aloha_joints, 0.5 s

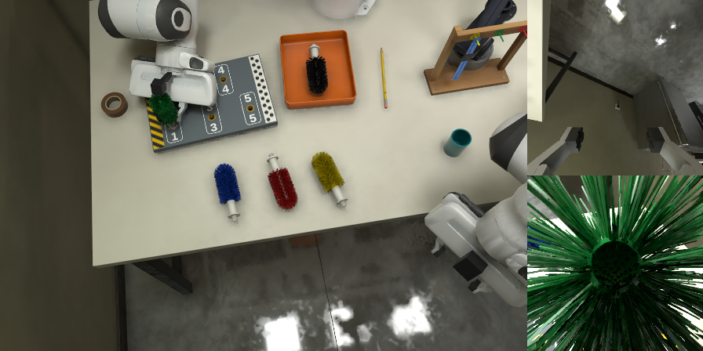R joints -69 55 58 122 124 10 -12, 619 -408 58, 72 45 -54, 53 -85 0, 18. L joints 50 0 -36 158 6 -3 2, 516 263 170, 40 -9 -91, 10 99 -5, 70. Camera 826 150 1013, -23 -29 -93, -68 73 -6
[0.868, 0.005, -0.635, 2.764, 0.107, -0.051, 0.042, 0.88, -1.211, 0.967, 1.017, 2.128, 2.162, 0.167, -0.215, 0.22]

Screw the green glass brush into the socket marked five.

[0.868, 0.005, -0.635, 2.764, 0.106, -0.051, 0.042, 0.88, -1.205, 0.959, 1.014, 2.128, 2.172, 0.172, -0.216, 0.13]
